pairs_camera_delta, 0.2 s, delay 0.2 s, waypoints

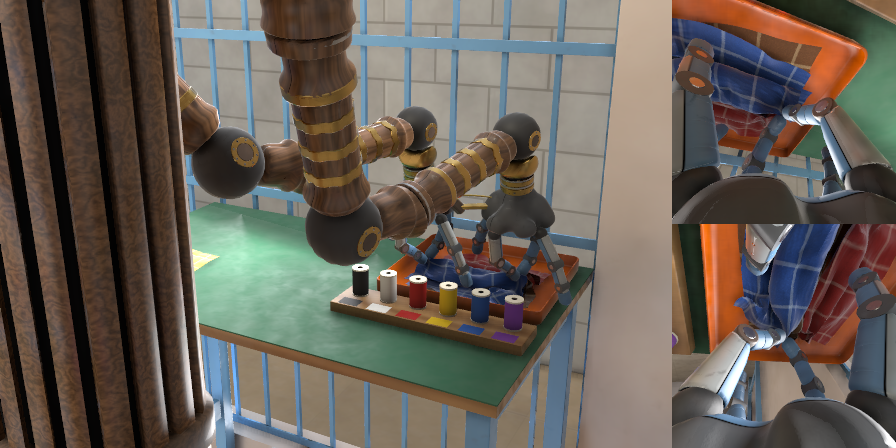R 348 90 1476, 13 86 50, 83 -37 42, 0, tips 0 -10 176, 115 0 177, 0 9 176, -116 0 177. L 184 64 1571, 13 85 50, -83 37 -41, 0, tips 0 11 174, 121 0 175, 0 -9 172, -115 0 177. Base. Camera 618, -2 -94 -33

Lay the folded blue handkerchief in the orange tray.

R: position x=+8 y=+6 z=+15 rotation rx=-3.5 ry=-0.7 rz=+2.1 thumb thumb_x=+0 thumb_y=+19 thumb_z=-13 index index_x=+0 index_y=+0 index_z=+0 middle middle_x=+0 middle_y=-28 middle_z=-21 ring ring_x=+0 ring_y=+0 ring_z=+0 | L: position x=+7 y=+6 z=+14 rotation rx=-3.5 ry=-0.6 rz=+2.1 thumb thumb_x=+0 thumb_y=-15 thumb_z=-10 index index_x=+0 index_y=+0 index_z=+0 middle middle_x=+0 middle_y=+20 middle_z=-15 ring ring_x=+0 ring_y=+0 ring_z=+0 | base forward=+0 left=+0 turn_left=+0.0
